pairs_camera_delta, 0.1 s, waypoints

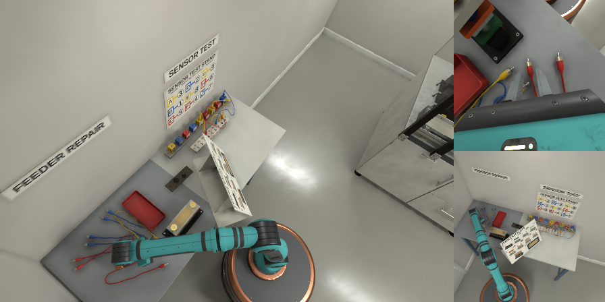R -328 463 1201, 32 32 89, 36 83 -43, 27. Camera 1339, 15 -51 -85

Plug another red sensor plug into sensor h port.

position x=+8 y=+3 z=+14 rotation rx=-0.2 ry=+0.0 rz=+0.7
